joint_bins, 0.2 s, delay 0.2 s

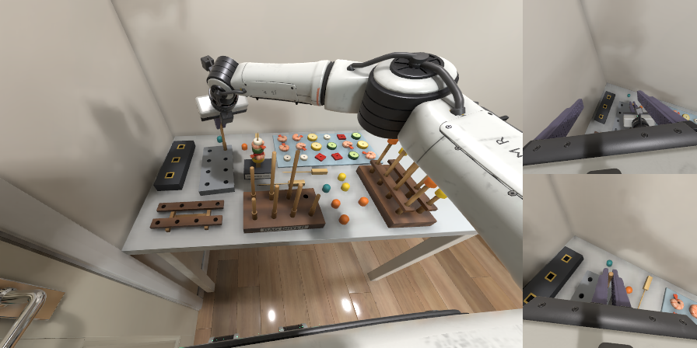R joints 99 -1 -103 57 -105 54 -131, 698 71 131, 61 20 -77, 31 -95 0, 9. L joints 142 0 -125 38 117 -94 51, 611 155 483, 52 24 -82, 42 -91 0, 128. Torso joints 352. Camera 149 -9 460, 67 -8 -74, -11 -99 0

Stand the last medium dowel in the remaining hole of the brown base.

134 129 132 127 133 133 122 1 128 128 128 128 128 128 128 255 128
